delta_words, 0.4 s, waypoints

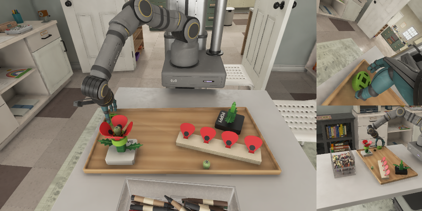R -214 474 597, 1 100 -1, 2 1 100, 61, tips 13 1 105, 18 75 105, 4 76 105. Base. Camera 518, -3 59 81, 100 5 0

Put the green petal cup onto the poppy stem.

R left 1 down 17 tipaway 0 close 13t500505500i500491500m500492500 B500500500
